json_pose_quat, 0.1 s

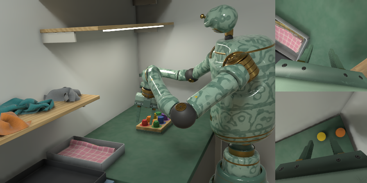R 559 -595 64, 34 -18 -92, -48 -88 0, 51. L 470 164 151, 21 0 -98, -98 0 -21, 51. Base. Camera 331 1336 579, 13 -96 -24, -99 -12 -5
{"right": {"position": [0.559, -0.595, 0.064], "rotation": [0.046, 0.950, -0.241, 0.190], "gripper": 0.051}, "left": {"position": [0.470, 0.164, 0.151], "rotation": [0.074, -0.703, 0.704, -0.073], "gripper": 0.051}, "base": [0.000, 0.000, 0.000]}

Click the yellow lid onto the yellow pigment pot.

{"right": {"position": [0.560, -0.595, 0.059], "rotation": [0.047, 0.950, -0.241, 0.190]}}
